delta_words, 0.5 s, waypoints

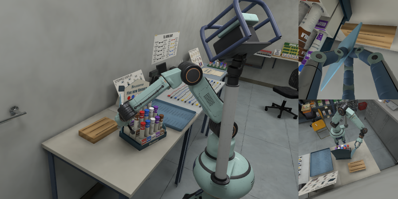R -93 663 1096, -16 68 72, -98 -1 -22, 0, tips 0 -9 146, 5 4 146, -5 4 146. Base. Camera 853, 4 41 91, 99 -11 0

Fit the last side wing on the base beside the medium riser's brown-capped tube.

R right 106 down 61 away 10 ccw 32 tipright 1 open 21t500521487i476485480m525485479 B500500500
